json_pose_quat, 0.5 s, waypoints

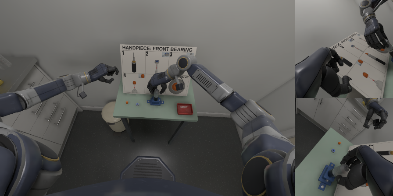R 499 -31 117, 0 -1 -100, 3 100 -1, 29, tips 15 25 124, 21 69 126, 4 69 125, -12 70 122, -28 72 109. L 559 201 163, 37 -60 -71, -37 60 -71, 16, tips 17 -25 106, 17 -69 108, 6 -43 75, -10 -40 66, -22 -39 59. Base. Head 3 58. Camera 103 3 693, 52 3 -85, 5 -100 0
{"right": {"position": [0.499, -0.031, 0.117], "rotation": [0.000, 0.016, 1.000, -0.003], "gripper": 0.029, "thumb": [0.015, 0.025, 0.124], "index": [0.021, 0.069, 0.126], "middle": [0.004, 0.069, 0.125], "ring": [-0.012, 0.070, 0.122], "little": [-0.028, 0.072, 0.109]}, "left": {"position": [0.559, 0.201, 0.163], "rotation": [0.105, -0.252, 0.889, -0.367], "gripper": 0.016, "thumb": [0.017, -0.025, 0.106], "index": [0.017, -0.069, 0.108], "middle": [0.006, -0.043, 0.075], "ring": [-0.010, -0.040, 0.066], "little": [-0.022, -0.039, 0.059]}, "base": [0.000, 0.000, 0.000], "head": [0.048, 1.018]}

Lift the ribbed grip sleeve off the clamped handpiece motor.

{"right": {"position": [0.498, -0.030, 0.116], "rotation": [0.002, 0.480, 0.878, 0.000], "thumb": [0.016, 0.026, 0.124], "middle": [0.004, 0.068, 0.125]}, "left": {"position": [0.559, 0.201, 0.162], "middle": [0.006, -0.043, 0.074], "ring": [-0.010, -0.040, 0.065]}}
